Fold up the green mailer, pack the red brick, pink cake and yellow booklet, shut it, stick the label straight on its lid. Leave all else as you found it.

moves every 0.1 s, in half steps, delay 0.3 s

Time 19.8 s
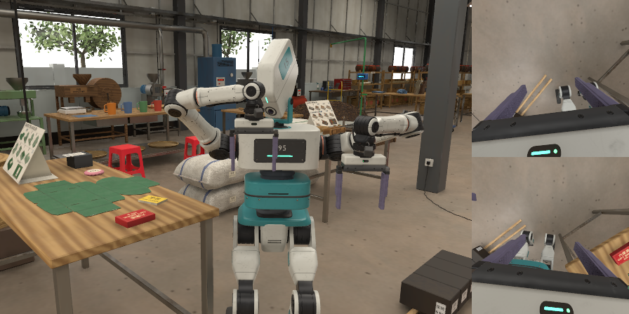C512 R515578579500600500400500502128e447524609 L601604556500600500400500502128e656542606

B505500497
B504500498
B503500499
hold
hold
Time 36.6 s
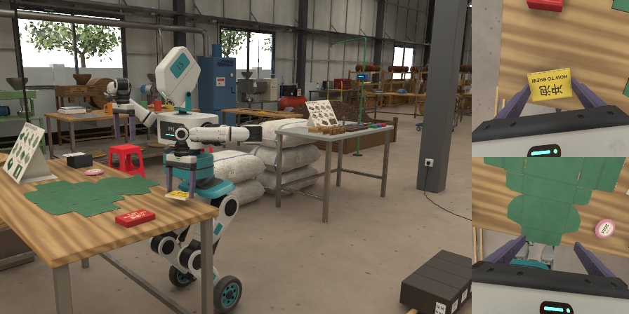C512 R360578739500600500426500568128e328524806 L440628657496600492411500546104e517562672

L500504500
hold
hold
hold
L499494501
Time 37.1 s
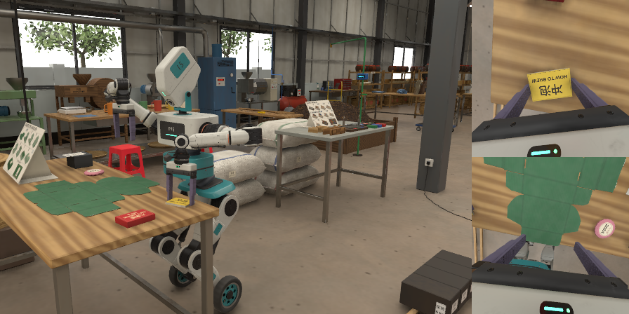C512 R360578739500600500426500568128e328524806 L440635657496600492411500546104e517563672

L493462504
R495502494499500501460 L483432511500500500460e485474495
R471518466490498504460 L459440527501504504460e472464490
R447534434481496504460 L436462540504508507460e459460486
R436542420477496505460 L419482551505508509500
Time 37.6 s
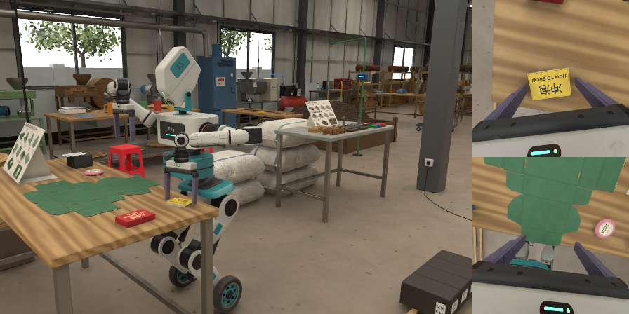C512 R360579739500600500426500568128e328524806 L439631658496600493411500546128e517562671

R435542418477496508460 L409494558507508510500
R435540418476496509460e483528488 L406498560507510513460
R435540418474496508460e485526490 L406496560507510513460
R435538418474496508460e485530490 L406496560505508512460
R435538418474496508460e485534484 L406498560505508512460
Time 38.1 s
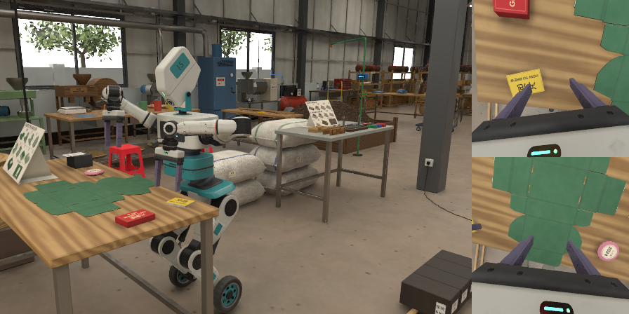C512 R347587723496599485424507565088e324530803 L421622669490599496414493551090e503552667

R435540418474496508460e486536483 L407496559507510513460
R435538418474496508460 L407496559507510513460
R435538418474496508460 L406496560505508512479e416490504
R435536418474496508469 L406496560507508510500e416490510
R435536418476496509500 L406496560507510513500e419498513
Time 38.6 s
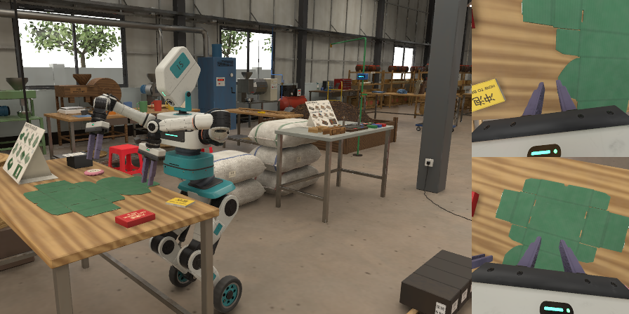C512 R329598700491592463421516559048e320539799 L396621686480598502420482558021e481546664

R436538417476496509500 L407496559507510513500e422504516
R436536417474498508500 L406494557505508512500e422506518
R436538420474498508500 L407496559505508512500e423510523
R442540426476496506500 L412504555507510513500e431514523
R450548435479496506500 L423518547505508512500
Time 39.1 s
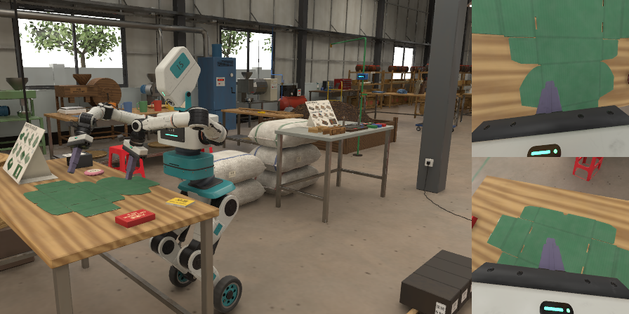C512 R312609678487581443417523551000e318551791 L370620702471595510428472563000e458544667

R466568458486498505500 L449548531503504509500
R484582480 L475572515
R495564491 L491564503
R497540497 L499540499
R500518500 L501518499
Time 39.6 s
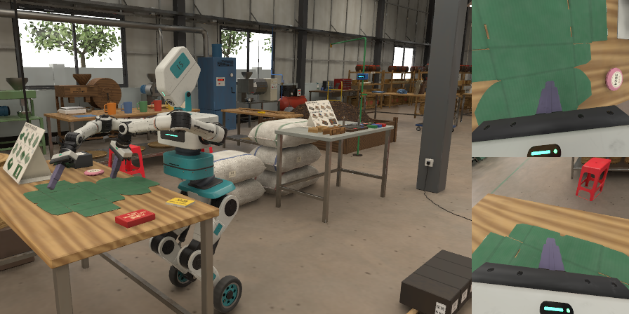C512 R298623660486569429415527544000e319567782 L348624716464592516435463567000e439549673

L501508499
R500506500500500500500
hold
hold
R494506505 L504508496
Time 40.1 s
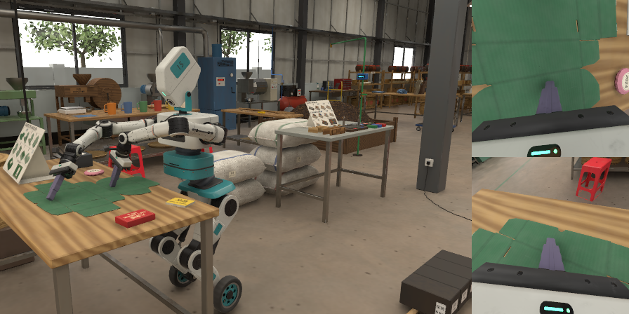C512 R297632659485568428414527544000e320572780 L347633716463591516436462566000e437554672

R488506511 L509508489
R481506521 L519508477
R476508530 L530508464
R474508540504502499500 L537508449496500498500
R471508548507502496500 L543510435494500500500
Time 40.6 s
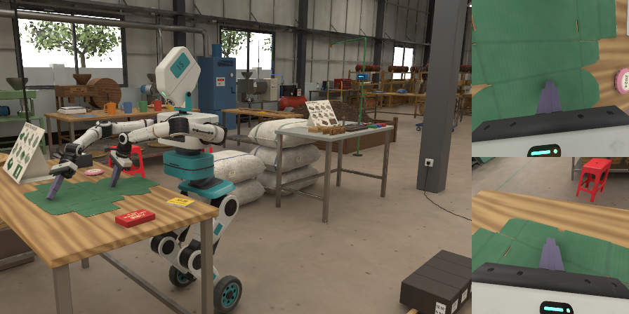C512 R297632659485567428414528543000e319572781 L347633716462591516436462566000e438554672

R475508559509500495500 L544510424494500503500e562498475
R479508566507500493500 L540508417494500503500
R486508570509500492500 L533510409491500503500
R496508572512500492500 L523510407490500504500
R504508572512500492500 L516510406488498505500
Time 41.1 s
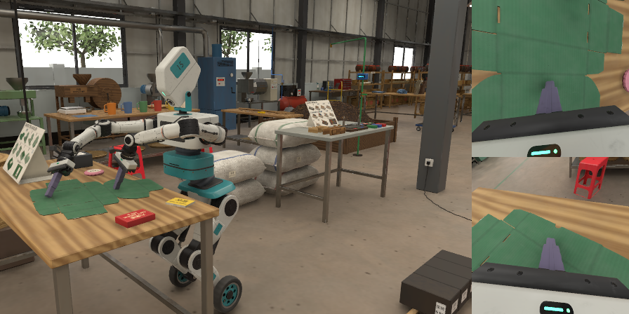C512 R290632671486569429415528544000e315572790 L356633703460590515437461567000e451554666

R513510573513500491500 L508510405487498507500
R523510572515500489500e493484548 L498508407488500508500
R531510569515500486500e496480545 L489508409487500509500
R542510565516498485500 L479510413485498511500
R549510561517498486500 L473508418485498511500
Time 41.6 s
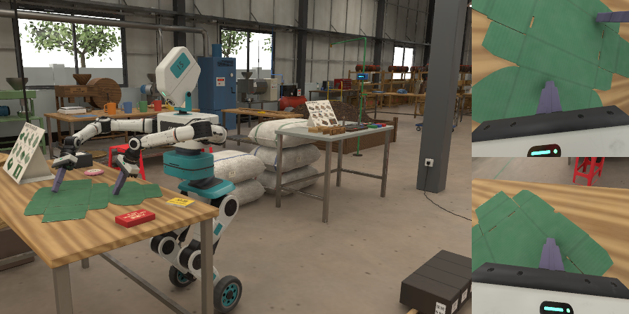C512 R290632689491575434417531547000e311570806 L361633680454589507439463570000e464557662

R556510554517500486500 L463508422485498511500
R562510552517500486500 L459508429485500511500e477508502
R571510544516498485500 L450508437484500509500
R576510538516498485500 L447508443485498511500
R582510530516500485500 L439508453485498511500
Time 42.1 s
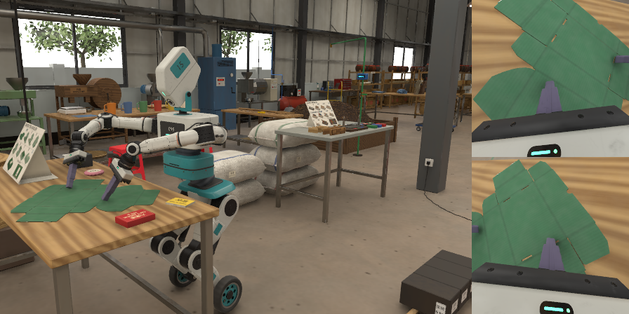C512 R301632706499583444421533551000e310565818 L355632659445583497443465574000e465561661

R586510521516500485500 L436508461487500509500
R590510512513498485500e502484479 L432508471488500511500
R592510505512498486500e502484470 L431508479490500510500
R592510496512498489500 L430508489491500508500
R592510488510498490500 L428508496491498508500
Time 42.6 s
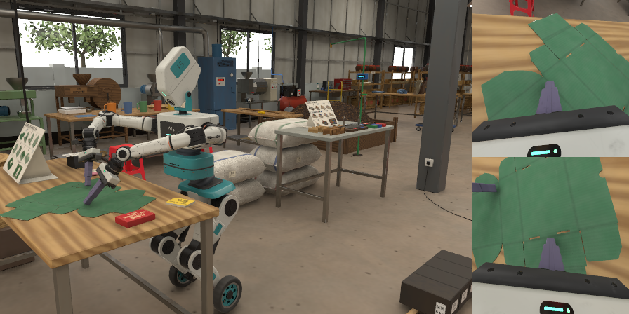C512 R318633715507588453424535555000e310563820 L341632646438578488446469578000e455564663

R591510478507498490500 L432508506493498507500
R589510472507500490500 L434508515494500505500
R580510466507500493500 L440510520497500506500
R571508462 L448508524497500503500
R558508465e515494448 L460508524499500501500
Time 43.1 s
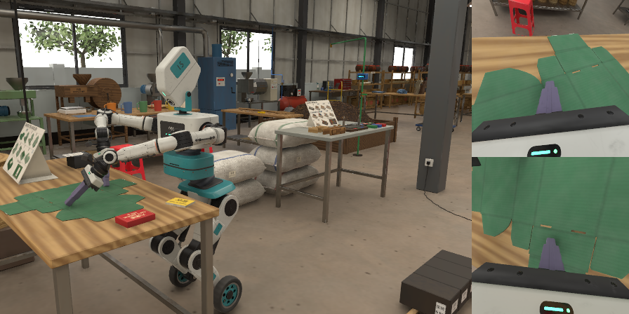C512 R344633713516591462427537558000e311559809 L321632643432571481448472581000e439569669

R544508470e514496457 L468510521
R529508478500500497500e510498472 L480508516
R519508485 L487508512
hold
R504506496 L496508504
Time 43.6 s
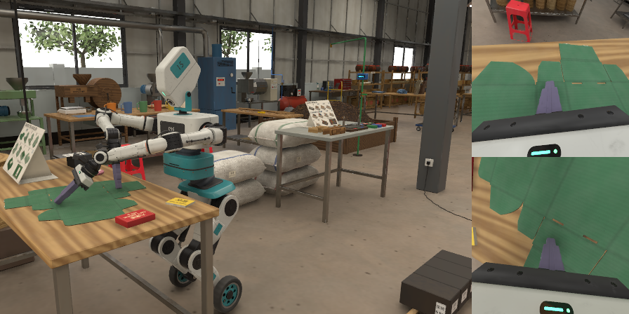C512 R360633705517592465428536559000e315557794 L309632649430568479449473581000e429571676

hold
hold
R487472507 L513474505503500497500
R468442510499498499500 L532444511504500496500
R450446487489498502500 L564448519510498493500
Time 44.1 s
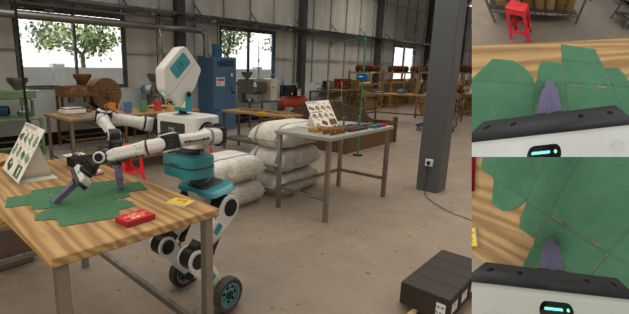C512 R362634703518592465428537559000e316556792 L307632650430568479449473581000e427572677

R438472457481498506500 L595478529516496488500
R430490437477496508500 L609496529519496485500e582454462
R426494429474496508500 L611496531519498485500
R425494431474496508500e497522494 L611494534519498485500
R426496429474498508500 L611496534520498484500
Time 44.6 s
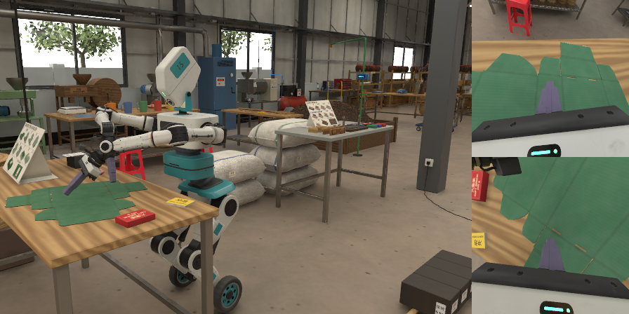C512 R352624700517589459427540555000e314556798 L320624655434573483446470578000e439562670

R433500428476498509500 L612496535520496484500
R445508429477498508500 L610496537519496485500
R471528431486498505500 L606496538519498485500
R497544435494500503500 L600494540520498484500e568492497
R506542456 L582496550518498484500e550490500
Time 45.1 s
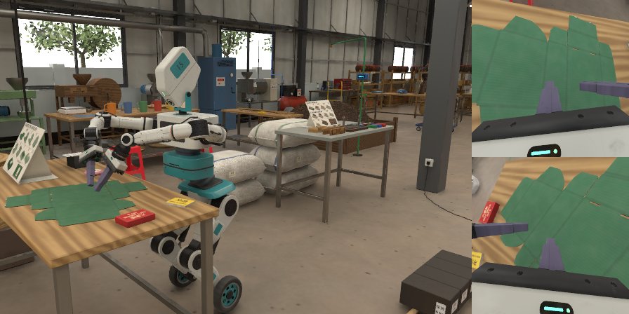C512 R332623680513579440422546543000e314563795 L350622664444583494439464571000e462554663

R503530483 L561498563516498485500e530490502
R500516497 L535500576513502488500e506488503
L514502585510504490500
L494504596507504490500
L481504605506504492500
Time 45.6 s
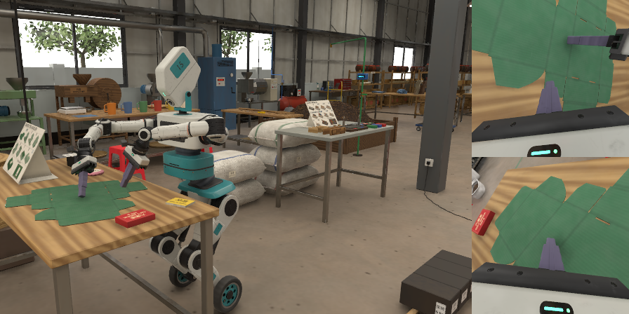C512 R329632667512575435421547539000e317571785 L374621677455589507433461563000e478552662

L473502609507504493500
L472504608509504492500e423480520
L474504607509504492500e420480525
L474504607509506495500e421486530
L472504608509506495500
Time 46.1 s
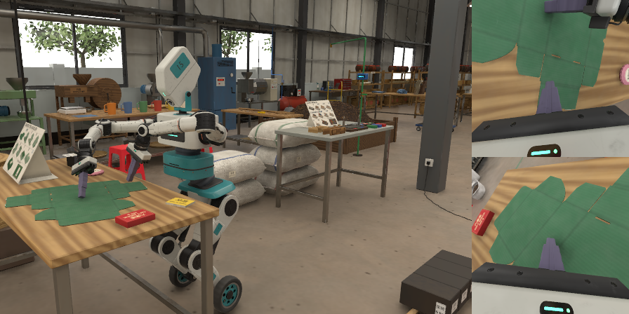C512 R329632667512575435421547539000e317571785 L372622704463592515432462563000e465548664

L474508604507504493500
L477520590506502495500
L485536569506502497500
L492550535504502499500
L498554507e483522502
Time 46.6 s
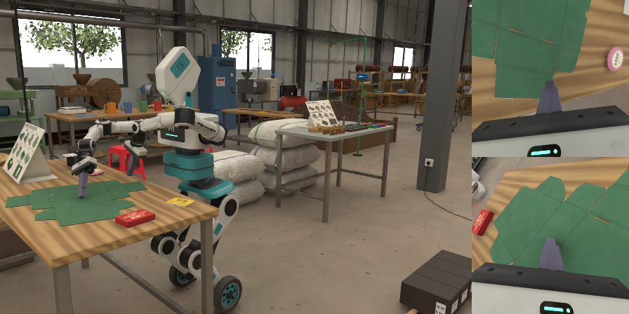C512 R329632667512575435421547539000e317571785 L365623731470593522432463563000e442544673

L500534497e496510498
L501512499
hold
hold
L505504487
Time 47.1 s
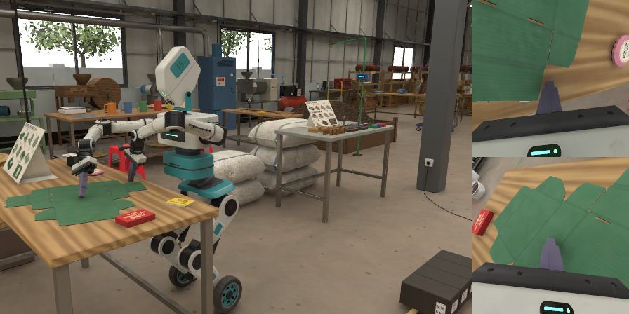C512 R329632667512575435421547539000e317571785 L363634743473593525432463563000e433548677

L511502479
L515502478
L519502482
L529502478
L544502470
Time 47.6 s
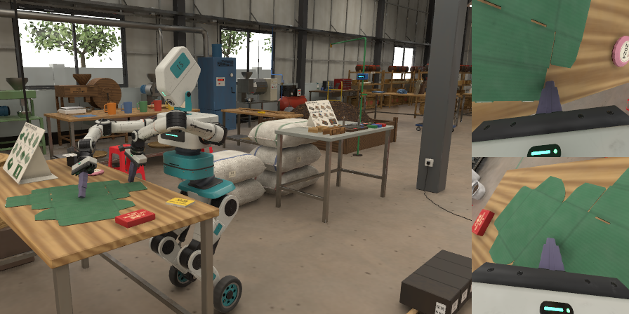C512 R329632667512575435421547539000e317571785 L364634741472593526432462563000e435548676

L555502460
L564502451e573498467
L564502443e583500469
L563502439e590504471
L559502434
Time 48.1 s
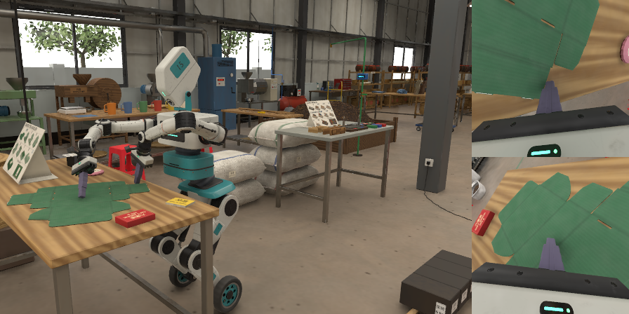C512 R329632667512575435421547539000e317571785 L375634733472592526432462563000e445548670

L556502431
L549502430
L544502427
L537502422
L533502418e568514502
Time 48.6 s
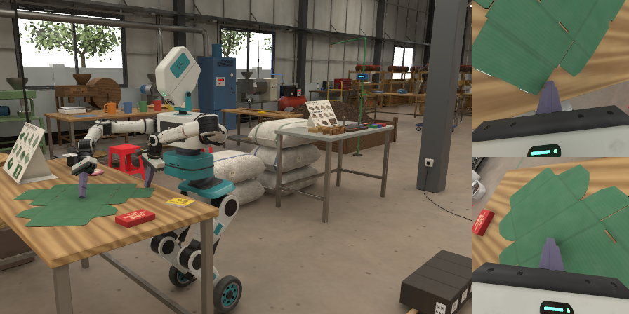C512 R329632667512575435421547539000e317571785 L391634716472592526432461562000e471551663

L529502416e552510506
L524502415
L517502413
L512502413
L506502412
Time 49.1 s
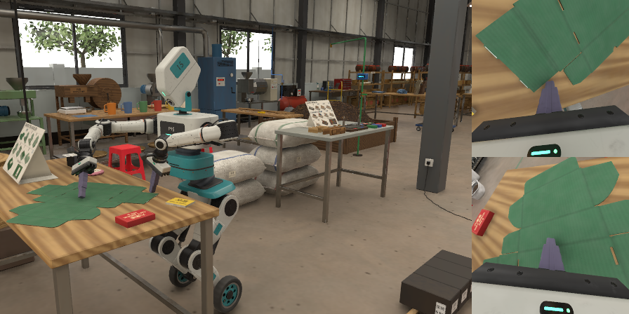C512 R329632667512575435421547539000e317571785 L401634695472592526432462562000e491556662

L500502415
L497502426
L494502440
L493502460e487492498
L495502474
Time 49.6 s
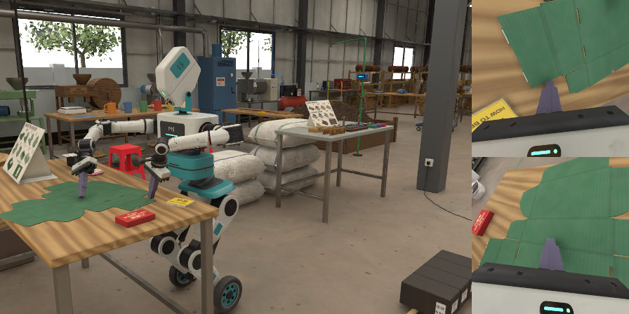C512 R329632667512575435421547539000e317571785 L404634672472592527432462562000e497560663

L495502486
hold
hold
hold
R495484527507500502500
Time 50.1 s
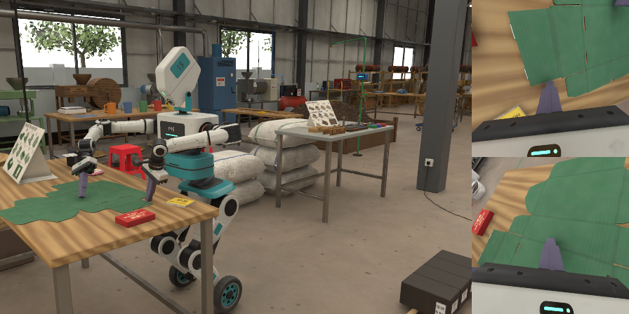C512 R329632667512575435421547539000e317571785 L404634664473593526432462563000e494560663

R489470556515502502500
R481476583521502502500
R479494601528502504500
R476502610531504504500e490460548
R478502611531504504500
R479502612531502504500
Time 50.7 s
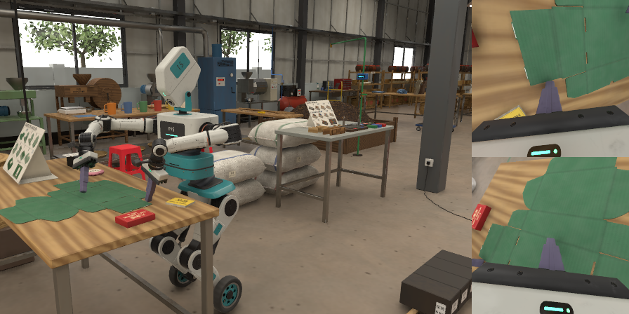C512 R327629678510581442420541544000e315565792 L403634664473593526432462563000e494560663

R479504612532502503500 L499500501499500499500
R478502611532504503500 L498484510493498493500
R476502612531504504500 L498470518485496484500
R477500614531504504500 L500478530474496472500
R480502611531502504500e501482540 L502500534469494463500
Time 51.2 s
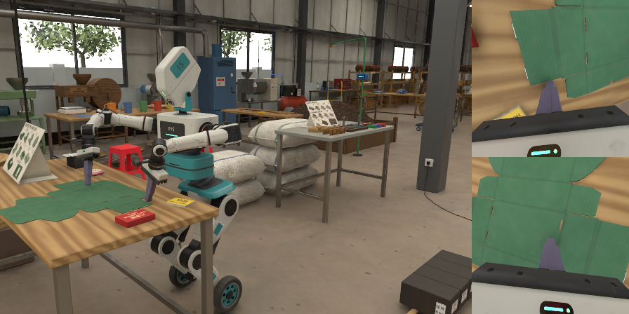C512 R322630706505593465421525555000e312558806 L403634664473593525432463563000e494560662

R487512594528502504500 L499518531474494469500
R492522570523502504500 L495528524484496482500
R496528539513502502500 L495530513493498493500
R500526511 L498522504
R500516500 L500512500
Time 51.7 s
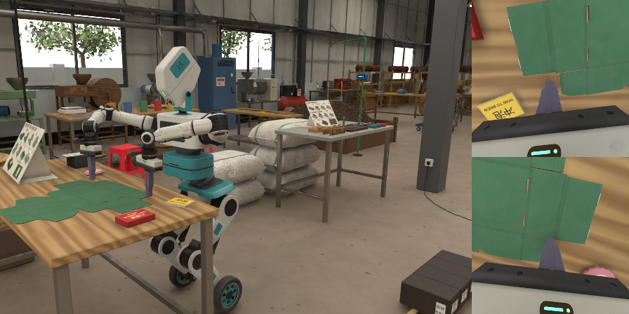C512 R316631739501600494422504562000e312555817 L403632671496600503423495564000e479549663

hold
L500512500501500499500
hold
hold
R506508500 L496506504500502500500
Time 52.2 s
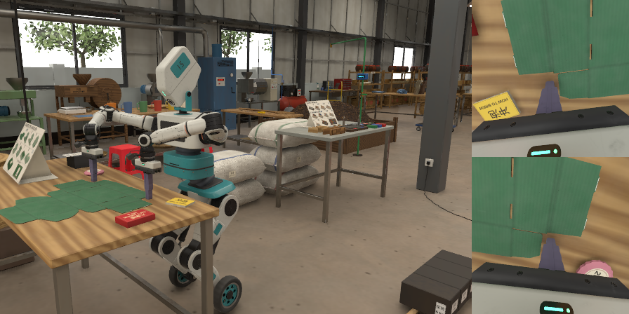C512 R315635744500600500423500563000e311556818 L402635673500600500423500563000e475549663

R511504503500502500500 L491502508500504500500
R517502503501504499500 L485502514501504501500
R520500501 L484502515
R517500495 L488502511
R513500491499500499500 L496502504
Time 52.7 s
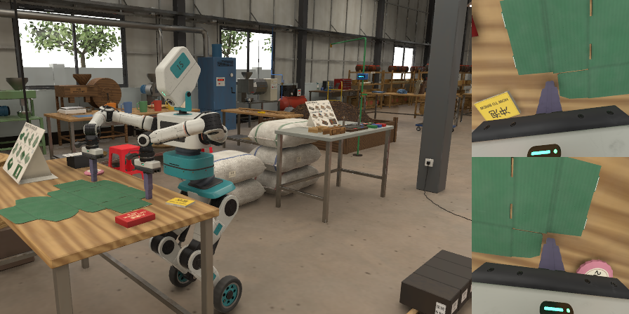C512 R316635744499600500423499564000e312556818 L402635673501600499423501564000e473549663

L503500497501502501500
R506500495 L512500492501504501500
R516500496500502500500 L516500488500506500500
R524498499500504500500 L516500488501506501500e520496501
R527500502500506500500 L509492495507502507500
